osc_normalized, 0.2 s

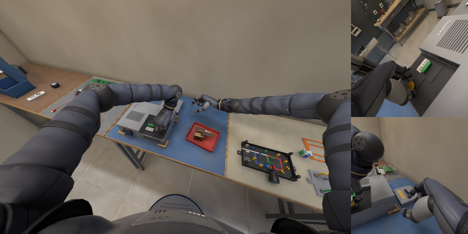R 618 -71 135, -7 71 -70, 83 43 36, 16, tips 15 25 125, 15 69 126, 7 43 74, -10 40 66, -21 39 60. L 499 112 79, 0 0 -100, 82 -57 0, 17, tips 14 -30 124, 23 -62 125, 6 -62 125, -10 -43 55, -22 -42 51. Base. Head 4 50. Camera 127 4 630, 64 5 -77, 7 -100 0

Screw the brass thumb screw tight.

[0.000, 0.000, 0.000, 0.000, 0.000, 0.000, 0.67, 0.000, 0.000, 0.000, 0.000, 0.000, 0.000, 0.000, 0.000, 0.000, 0.000, 0.000, 0.000, 0.000, 0.000, 0.000, 0.000, 0.000, 0.000, 0.000, 0.000, 0.000, 0.96, 0.000, 0.000, 0.000, 0.000, 0.000, 0.000, 0.000, 0.000, 0.000, 0.000, 0.000, 0.000, 0.000, 0.000, 0.000, 0.000, 0.000, 0.000, 0.000, 0.000]
